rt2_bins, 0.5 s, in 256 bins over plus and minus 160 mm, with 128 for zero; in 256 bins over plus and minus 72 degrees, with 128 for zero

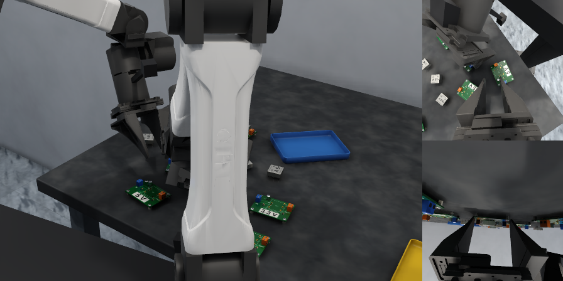R 386 -160 14, 77 5 -64, -6 100 0, 75. L 380 -53 75, -34 -44 -83, -79 61 0, 31. Camera -272 -418 520, 81 32 -49, 39 -92 4

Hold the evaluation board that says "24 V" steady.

0 128 128 128 128 128 128 72 128 128 128 128 128 128 150
